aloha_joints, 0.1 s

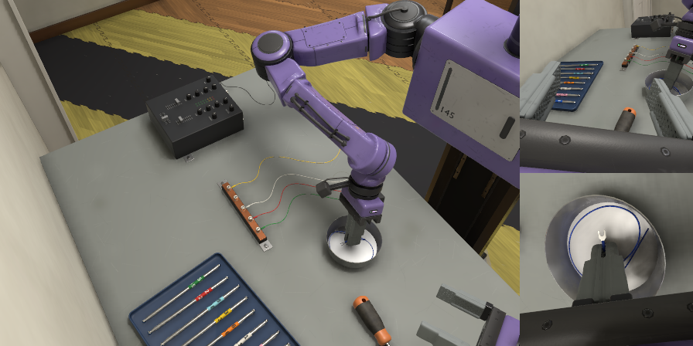R joints 78 43 86 129 32 90 87, 407 -51 27, 31 18 -93, -36 -89 -29, 2. L joints 129 71 30 108 38 -57 55, 499 186 195, 23 -97 -7, -92 -20 -35, 94. Torso joints 683. Base. Camera 917 249 991, -40 -47 -79, -74 67 -3
[2.249, 1.234, 0.531, 1.889, 0.656, -1.003, 0.968, 1.00, 1.370, 0.743, 1.506, 2.254, 0.555, 1.567, 1.524, 0.03, 0.683, 0.000, 0.000, 0.000]

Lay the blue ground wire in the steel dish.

[2.249, 1.234, 0.531, 1.889, 0.657, -1.003, 0.968, 1.00, 1.370, 0.743, 1.506, 2.253, 0.556, 1.567, 1.523, 0.21, 0.683, 0.000, 0.000, 0.000]
